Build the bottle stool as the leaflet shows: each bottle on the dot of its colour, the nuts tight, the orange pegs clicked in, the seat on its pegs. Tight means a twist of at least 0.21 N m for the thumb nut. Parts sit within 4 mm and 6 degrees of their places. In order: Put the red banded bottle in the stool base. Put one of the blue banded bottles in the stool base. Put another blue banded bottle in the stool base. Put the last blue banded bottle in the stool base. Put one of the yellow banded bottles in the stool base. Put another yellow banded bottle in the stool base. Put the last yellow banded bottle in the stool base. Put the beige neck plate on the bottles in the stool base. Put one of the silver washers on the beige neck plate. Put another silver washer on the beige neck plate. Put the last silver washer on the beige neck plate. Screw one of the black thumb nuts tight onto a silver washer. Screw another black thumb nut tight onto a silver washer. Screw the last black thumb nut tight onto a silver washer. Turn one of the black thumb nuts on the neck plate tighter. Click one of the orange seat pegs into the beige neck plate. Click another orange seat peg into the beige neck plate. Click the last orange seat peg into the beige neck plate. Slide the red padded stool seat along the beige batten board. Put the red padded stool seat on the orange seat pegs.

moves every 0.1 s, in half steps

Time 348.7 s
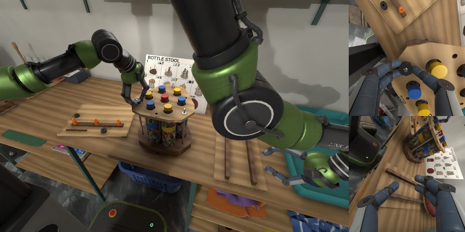C539 R576604324438553558497425566032t500475645i512524647m488524647e527536306 L463590386499600500573501569020t500519643i512480646m488483645e375546333

Lt500502500i500497500m500497500
Lt500502499
hold
Li500499500
hold
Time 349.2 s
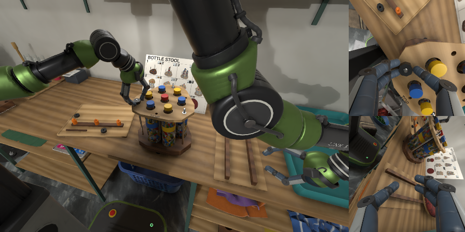C539 R576604324438553557497425566032t500475645i512524647m488524647e528535306 L463589386500600500575500566026t500522643i512478646m488479646e374546333

L496498499500478500500t500499501
L496498501500438500500
L496498501500400500500t500499500
L498500499500382500500
L498498499502376501500t500499499
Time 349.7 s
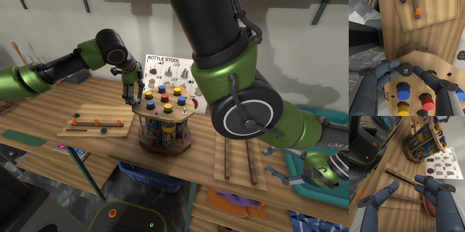C539 R576604324438553558497425566032t500475645i512524647m488524647e528535306 L462590386500600499527501596026t500521643i512477646m488478646e378546335

L498498499502374501500
L497498501502372501500
L498498499499372502500
L496496499499396502500t500505503i500504501m500498501
L496496499499436502500
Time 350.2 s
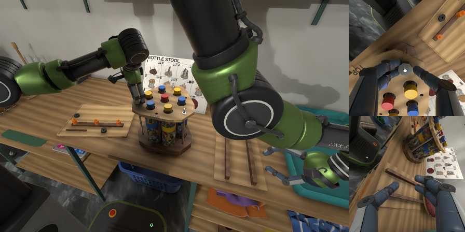C539 R576604324438553557497425566032t500475645i512524647m488524647e527535306 L462589386501600500442501582028t500523644i512478647m488478646e391545340

L496498499499496502500t500504502i500499500m500499501
L498500499500556500500t500488496i500509496m500509497
L500500500500598500500t500475489i500519492m500519493
L498500499500620500500t500469484i500526489m500525490
L498498499502626501500t500475487
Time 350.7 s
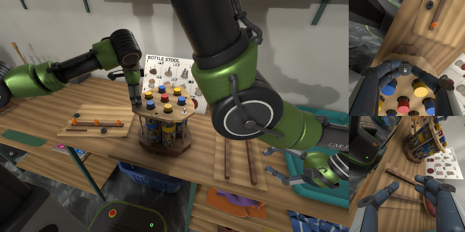C539 R576604324438553558497425566032t500475645i512524647m488524647e527536306 L462590386500600499490501599018t500516642i512481645m488482645e386546338

L498496499503628499500t500474487i500525490m500524491
L496496499503628499500
L496496499501628496500m500523490
L496496499503604497500t500486495i500512496m500512496
L496496501503564497500t500499500i500499500m500499500
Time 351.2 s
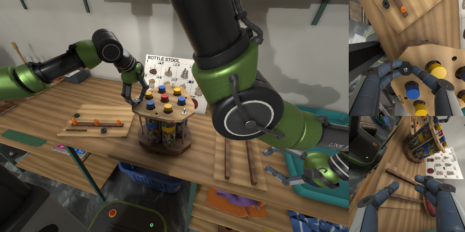C539 R576604324438553558497425566032t500475645i512524647m488524647e527536306 L463589386499600499571501571018t500518643i512482646m488482646e375546334

L496498501503506497500t500501500i500498500m500498500
L493498502501446498500t500502499i500497499m500497499
L494500500500402500500i500498499m500498499
L496498501500382500500i500498500
L498498499500376500500
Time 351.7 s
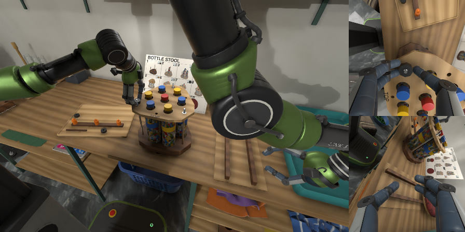C539 R576604324438553557497425566032t500475645i512524647m488524647e527535306 L462589386500600499527501596025t500521643i512478645m488478645e378546335

L498498499500374500500
L498498499502372501500t500499500m500501500
L498498499502372501500
L498498499501396503500t500501503i500503501m500497501
L498498499499436502500
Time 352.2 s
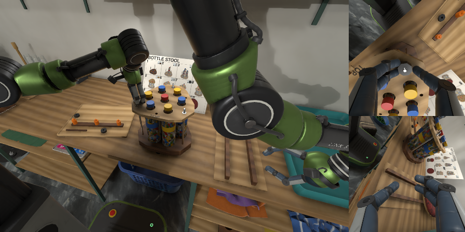C539 R576604324438553557497425566032t500475645i512524647m488524647e527535306 L462589386501600500442500581026t500521644i512478646m488477646e391545340

L498498499499496502500t500500502i500500501m500497501
L498498499498556499500t500497499i500504499m500503500
L499498497498600499500t500484493i500514495m500514496
L499500497500620500500t500473486i500524490m500524492
L498498499503626499500t500474486i500524490m500521492
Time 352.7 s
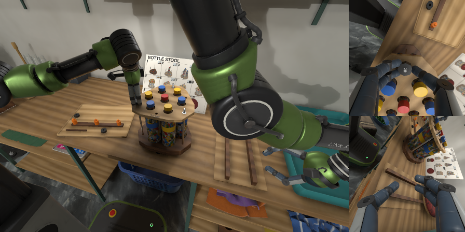C539 R576604324438553557497425566032t500475645i512524647m488524647e527536306 L462590386500600499490501600019t500517643i512481646m488481645e386546338

L499498497503626499500
L497496497503626499500t500474486i500524490m500521492
L497496497501626498500
L496496499501604496500t500486494i500512495m500511496
L496496499501564496500t500499500i500499500m500500501
